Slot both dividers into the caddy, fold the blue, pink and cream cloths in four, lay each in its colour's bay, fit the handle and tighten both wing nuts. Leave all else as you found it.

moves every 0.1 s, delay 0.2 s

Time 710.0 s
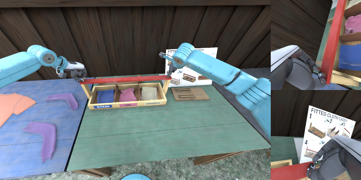C545 R556595378482597515563500578012t513528624i515565625m506544574e598559298 L418595367483598510448500414012t516472625i515434625m506456574e386548276 E495545

R496501499503546501500t502499500i500502501m500500501 L497500500505546503500
R497501500500545500500t502496501i499506502m500500502e446494518 L497500500503545501500
R498500500499534500500t502491501i498511502 L499499500502534499500t498503500i499498500
R500498500499502500500t503493501 L501496501500502499500
R502496499500472500500t504494501i500503500e537499491 L503494501499472500500
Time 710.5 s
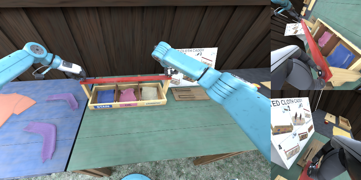C545 R555595378500594534600500498010t513529624i515565625m506543574e578560306 L418595367495594533401499488012t514472624i515433625m506456574e391552280 E495545

R504495498499458499500t501499500 L504493500498458499500t500501500i500499500
R503494500496455498500t499502500i500499500 L503493501496455497500t502500500e485487487
R501495502494454497500 L501495503494455495500e493485494
R501495503492452495500 L500494503493453491500e499486501
R500494503491450492500 L500494502493450488500e502489503
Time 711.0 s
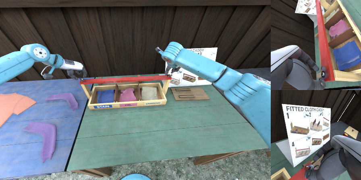C545 R556593378487595529590499543017t516524625i515569625m507544574e590558303 L418593367483595525417500444016t513475624i515432625m506456574e386549276 E495545

R499494503492447488500t500503499i500498499 L499495502494447485500i500501500
R498498502494445485500t500508498i501493498m500500499 L498498502496445482500t501493499i501507499m500500499
R497499502497443482500t500503500i500498500m499500500 L497499501500443481500t500499500i500502500m500500501
R497499500501442481500t501507499i501493499m500500499 L497500499504442481500t501494499i501506499m500500499
R497500499505443482500t501512497i502488497m500500497e507495496 L498500497508442483500t501487496i502513496m500500497e505503504
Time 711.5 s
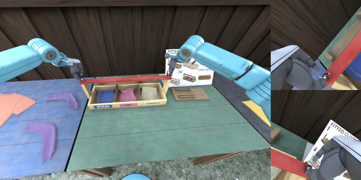C545 R555591378495600501508500600009t515530624i516564624m507544574e602553297 L418591367499600500505500400011t515472624i516435625m506457574e387544277 E495545

R498500498508444485500t500497501i500502501m500500501 L499501497510443486500t500499500i500501500m499500500
R500500497510445488500 L501501497510445491500t500505502i499494502m500500502
R501501497509447492500t499491502 L502501497509447495500t499508503m500500502e527504523
R502501498508449495500 L503501498507449497500
R503501499506450498500 L503501500504450499500
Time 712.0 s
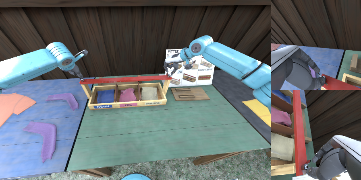C545 R555591378515597521419500558009t515530624i516564625m506543574e605552295 L418591367513596525588500453008t516470624i516437625m506457574e391547281 E495545

R503501500503451499500 L504501500501450500500
R501505500502462500500 L504506500499461500500
R499512500501480501500 L502514499499481500500
R500514499 L500515499
R500508499 L500508499
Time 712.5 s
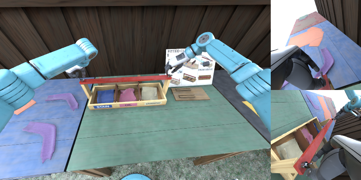C546 R555592378494594534401500483011t515528624i516566626m506544574e596553300 L418592366490594532595500531012t515472625i515434626m506457574e414549294 E495545

hold
hold
hold
R499500500499520499500 L498500501500520500500e474492490
R498500500498540499500e533502480 L497500501500540500500
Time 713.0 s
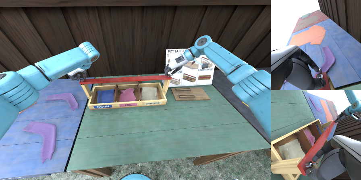C545 R555595378493594533402500481011t515528624i516566626m506544574e594555301 L418595366489594532595500532012t515472625i515434626m506457574e416551295 E495545

R497499499497548501500 L496500498498548500500
R497499501495549503500i499499500 L497500500496549501500
R498500503493549505500 L498501502494549502500e464494474
R499499503492551508500e499501500 L499500502491551504500t499500499
R501499503491554512500i499500499 L499499503490554508500i500501499
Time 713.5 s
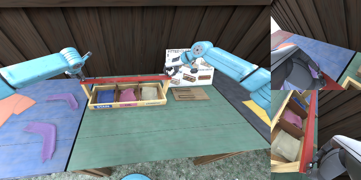C545 R555595378514596523414501551012t514527625i515566626m506544574e605555295 L418595367510596527592501461012t516472625i515434626m506457574e396549285 E495545

R502500503492556515500t502501500 L500499503491556512500t498500499
R502499502495556517500 L501499503492556515500
R503499500499555519500 L502498501496556518500
R503500499502555519500 L502498500500555518500t499499500i500501500e497495498
R501500497505554516500t502502499 L501499499503553517500t499494499i500506499m500500498
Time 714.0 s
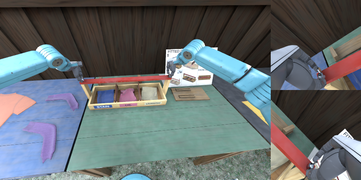C545 R556595378499600501495499600013t514527625i515566625m506544574e602556296 L418596367503600501518500402012t516473624i515435625m506457574e388546277 E495545

R500500497507551513500 L500500499505551515500t500489497i502511497m500500497
R499501497507549510500e480504511 L500500498506549512500t500488497i502510497m500500497
R498501498507548507500i500501501 L499500498507548508500t499493499i501505499m500500497
R497500498506547504500t502504500i501497500m500500499 L498501498507547505500t498500500i499501500m500500497
R497500498504546502500t502509498i502492498m500500497e455500518 L498501499506545503500t498503501i499499501m500500497
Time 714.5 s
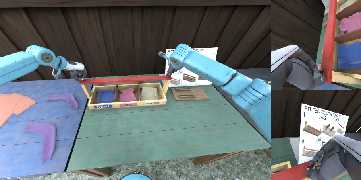C545 R556595378483596522578500562012t514528624i515566625m506544574e597561299 L418595367481597517431500428002t517465622i517440624m506456571e386546275 E495545

R497500499501545500500t501500501i500500499m500499500 L497501500503544502500t498505501i500499500m500500497e523514520
R497500500500540499500t501496501i499505501m500500501e449489516 L497501500502540501500t498503501i500499500
R499499500499512499500t502494501i499508502 L500500500500512500500t499500500m500500501
R502496500500479500500t502495500i499506501 L502496500499479500500t501497499i500501500
R504495499499460500500t502497500i500502500e550499487 L503494499498460500500t501498499i500499500
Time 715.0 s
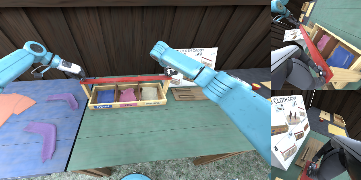C546 R555595378503594534600500492012t514528625i515566625m506543574e574559307 L418595367498594534400500494006t517469624i516438625m506456567e393552281 E495545

R503495500497454499500t500499500i500500499e550494484 L503493500496455497500t500502500i500497500m500500502
R501494502495452498500t500501500i500499500 L502494503494453495500t499506501i500496500m500500502
R501494503493450495500 L501494504493451492500t498506501i499496500m500501503
R500494503491448492500 L500494503493449489500t498505501i499497501m500501503e503496504
R499494503492446488500t499501500i500498500 L498495502494447485500t499500500i500499500m500500504e505502506
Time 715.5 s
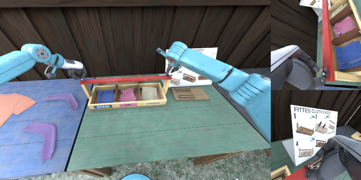C545 R556593378483596523579499562017t516524625i515569625m506544574e594557301 L418593367481597518431500428009t517470624i516435625m507456570e386549275 E495545

R498496503494444484500t500506499i501494499m500500499 L497498502496444482500t500494499i501504499m500499501e504502504
R497499501497442482500t500502500i500497500m499500500 L497500501499442480500t499499500i500501500m500499501
R496499500500442481500t500505499i500495499m500500499 L497500499504442481500t500495499i500505499m500500499
R497500499504443482500t499499500i499501500m500500501 L498500497507443483500t500491498i501509498m500500497
R498500498508444485500e508497495 L499500497510443486500t501488497i502512497
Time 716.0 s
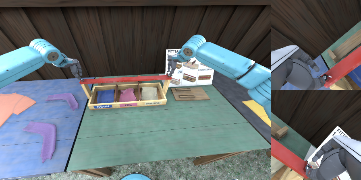C545 R555591378502600501489499599011t516528624i516565625m506543574e603552297 L418591367505600502524500403009t515470624i516435625m507457573e387548277 E495545

R500501497510445488500m500500501 L501501497510444489500t499506501i499496501m500500502
R501500497509447492500 L502501498509447494500m500500502e526504521
R502501498508449495500 L502501498507449497500m500500502
R502500499506450497500 L503500499504450499500t500504501m499500501
R503501500504451499500 L504501500501450500500
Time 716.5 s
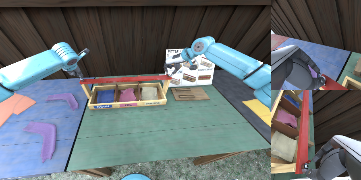C545 R555591378513596526410500544012t515528624i515565625m506543574e605552295 L418591367510595530595500468008t515470624i515436625m507457573e394552283 E495545

R502504500502460500500 L504505501500459501500m500500501
R500512500501478500500 L503513500499479501500
R499514499 L501515499499494500500e509503502
R499509499 L499509498
hold
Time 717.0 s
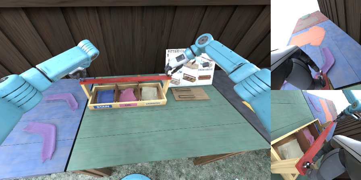C546 R555593378494594533402500482012t515527624i515566625m506543574e595554301 L418593367489594532595500531011t515472624i515435625m506457574e416554294 E495545

R501501500500500500500 L501501500
hold
R500500500
R500501500 L500501500
R499503501 L499504500
R499504500t500505500i500496500 L499504500t500496500i500503500
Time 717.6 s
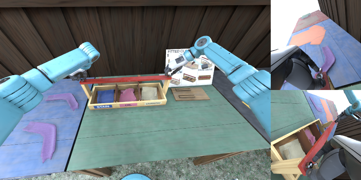C545 R555596378494594534402500481012t515527624i515566625m506543574e595555301 L418595366489594531595500532011t515472624i515435625m507457574e416554295 E495545

Rt501507499i501493499m500500499 L499502500
R500501500t500501500i500499500m500500499 Li500503500
Rt500504499i500497499 Lt501494499i501504499m500500499
Rt502514496i502488496m500500498 Lt501486495i502512496m500500497
Rt502520493i503481493m500500497 Lt502477491i503519492
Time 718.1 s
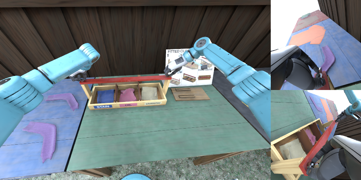C545 R555597378494594534402500481006t515531624i516561625m506543574e594555301 L418597367489594531595500532008t515470624i515437625m507457574e416555294 E495545

Rt502516495i502487495m500500497 Lt502482493i503514494m500500497
Ri502488496m500500497 L499500499t502481493i503516494m500500497
R500499500500508500500t502512497i501491497m500500497 L499500499500507500500t501480493i503517494m500500497
R499500500499525500500t502508498i501495499m500500497 L497499499501524500500t501479492m500500497
R498500500499538500500t502506498i500497499m500500497e530501482 L496500499501537500500t501480493m500500497
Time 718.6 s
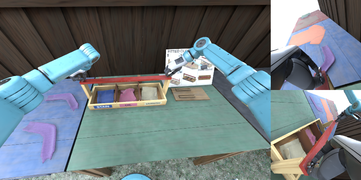C545 R555597378494594534402500481003t514532624i516558624m506544570e594555301 L418597367490594531595500532002t516466623i517442623m507457570e416555294 E495545

R497499500497543501500t502505499m500500497 L496500499499542500500t501483494i502513495m500500497
R497500501495544503500t502510497i501492497m500500497 L496500500496543501500t499486495i501510496m500500497e460494475
R498499502493544505500t503517495i503485495 L496500501494543502500t498488496i501507497m500500497e467492478
R498499502492544506500t504525490i504479491m500501498 L497499502493543503500t498481494i502514495m500499498e473494479
R499499503492544509500t505528488i504476488m500501498 L497499502492543505500t499472488i504523489
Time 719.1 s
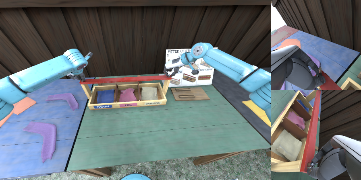C545 R555597378513596527410500543005t514532624i516559624m506544566e605555295 L418597367509595530596500472003t518467624i516442624m507456566e397555284 E495545

R499499502493544511500t507530487i504474487 L497499502493543507500t500469486i505526487
R500499502494544513500t508530487 L499500502493543510500m500499499e490492492
R499499502496544513500i503475488 L499499503494543512500t499470487
R499499501498544510500t510528488i504477489 L499499502496543512500t497471487
R498499501500545507500t511526490i503479491 L499499502498543511500
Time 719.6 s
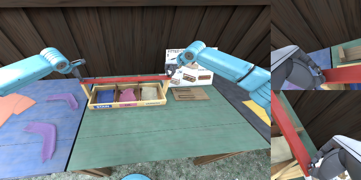C545 R555597378510599505460499592003t511533623i517557624m506545563e603554296 L418597367513599509555500417003t519466624i517441624m507456564e388551277 E495545

R498499502500545505500t513524491i503481492e478499513 L499499502500543510500t493473488i505525488
R498499502501545503500t515523492i503482493 L500499502501544508500t491475489i505524489
R498499502501545502500 L501499502502544506500t489476490
R498499502501545502500t517521493i500484493 L501499502502544505500t487477490
R498499502501545502500t518518494 L502499502503544505500t485478491i504523490
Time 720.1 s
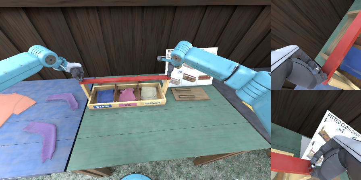C545 R555597379496600503546499589001t507534623i520556624m506545563e595555301 L416596367494600502474500403001t525464623i516441624m507455563e386550276 E495545

R499499501500537501500t517515496i497485494e462495512 L503499501503537503500
R499499500500521500500t517513497i497487495 L503499500502521502500t482479491
Rt518512498i498489496 Lt480480491
Rt519511498i499491497 L503500498
R500499499t519510499i499493498
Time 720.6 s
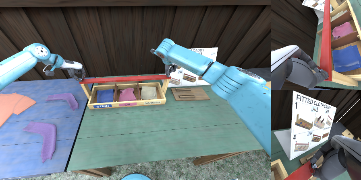C546 R555597380497600508589499545000t502536622i518557625m506545563e579554307 L416596369492599511424501435000t530463623i517441624m507455563e391552279 E495545

Rt518508499i499494498
R500499499499505500500t518507500i499494498 L503500498500509501500
R500499499499510501500t517506501i499496499 L503500498501518502500
R500499500499513501500t517505501i499497499m500500501 L503499499502525502500
R500499500499514500500m500500502 L503499499502528502500
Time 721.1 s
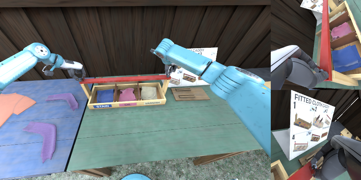C545 R555597380497600508591499543000t500535622i517556625m506545563e578554307 L416596369492599512420501440000t529463623i517441624m507455563e391552280 E495545

R500499499499512500500t519504502i499498500m500499503 L503500499501523501500
R500499499500508500500t519503502i499500500m500499503 L503500498500514501500
Rt518502502m500499504
Rm500500504
hold
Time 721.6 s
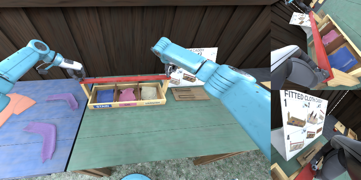C545 R555597380498600509596500530000t497535621i518555625m506544566e573554308 L417596370495599516407501464000t533463622i517442624m507455563e399552286 E495545

R499499499499500500500m500500503 L502500497500501501500t477480492i503520491
R499499498499494500500 L502500496500496501500
R499500498498484500500t518501503m500500502 L501500496499487500500e483499489
R499500498498473500500 L501500497498477499500t479481492i504521491
R499500498498464499500t507501501 L501500498497468499500t492490497i502511496
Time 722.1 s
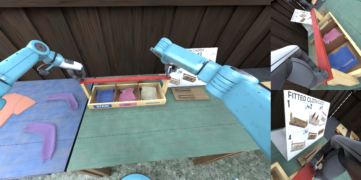C545 R555597380498600509593499538000t499535622i517556625m506544571e575554308 L417596369494599515410501457000t530463623i516442624m507455563e397552285 E495545

R498500499497458499500t496501499i501499500m500500499e537499487 L500500498497461497500t504499500i500501500
R499500499497455498500t493501498i501499500 L500500499497459496500t507499499i500500499
R500500498498455497500t494500498i501500499 L500501499497459495500t507499499i500500499
R502500498499459497500t497501499i500499499 L499501499498464495500t503499499i500502499
R501500499499466498500t499499499i500500499 L499500499499472496500t501501500i500501500
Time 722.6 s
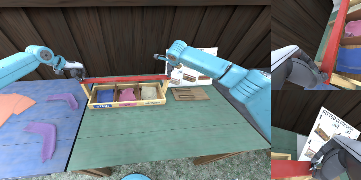C545 R554596379497600503544499590002t499534622i517558626m506544571e592555302 L417596368492600504455500411003t529465623i516439624m507455563e388550277 E495545

R501498500499475499500t502494501i499506500m500500501e512495494 L499498500500480497500t498507500i500495500m500500502
R501497500499484499500t510491502i499510500m500500502 L499496500500488498500t492509501i500492501m500501505
R500492499500491500500t512493502i498510500 L500490499500493499500t489508501i500491501m500503506
R500485499500494500500t512496502i499504500m500500502 L500482499500495499500t490504501i500497501m499500506
R501479495500493500500t508496501i499503500 L500478494500498499500t493507500i500496500m499500506e495488495
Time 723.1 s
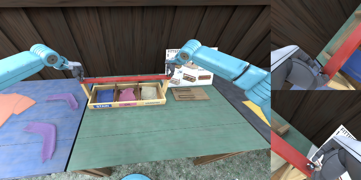C545 R554595379500600500497500600012t504527623i517566625m506544572e601553298 L417595368497600501493500400012t525471624i516433625m507456566e387549277 E495545

R501477488501489500500t505492500i500507500 L501478484501504499500t496511500i500491500m500500505
R502477474503483501500t502490500i499510500 L502478471503512498500t497511500i499490500m500500502
R504477459505476502500t501492500 L503478458505520497500m500500502
R505478450505472503500 L503479451506524497500
R505480448505472503500t501498500 L503480451506525498500
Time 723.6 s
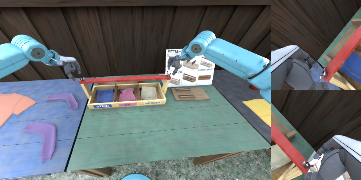C546 R555586373500600503479497598025t514519624i515575625m506544574e607550293 L418585361500600503489503401027t516482624i515423625m506457573e382545271 E495545

R504483457504476503500 L503484459505521498500
R503488469503482502500 L502489471503515498500
R502493482501489502500 L501493484501509499500
R501498493500496501500 L501497494500505499500
R500500499
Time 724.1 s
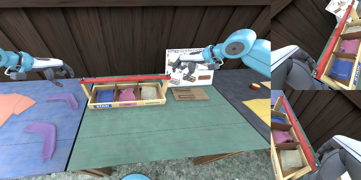C545 R557575350492599512438486577031t515515624i515579625m506544574e624548276 L419575339506599513452514413032t515485624i515421625m506456574e370544251 E495545

hold
hold
hold
hold
hold
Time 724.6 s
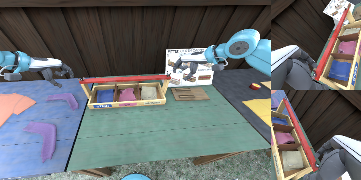C545 R557575349491599511437486576031t515515624i515579625m506544574e625548275 L420575338507599512450514415032t515485624i515421625m506456574e370544250 E495545

hold
hold
hold
hold
hold
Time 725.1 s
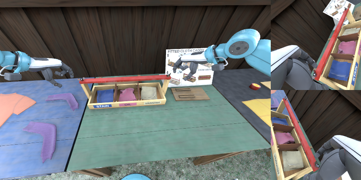C545 R557575349491599511437486576031t515515624i515579625m506544574e625548275 L420575338507599512450514415032t515485624i515421625m506456574e370544250 E495545

done
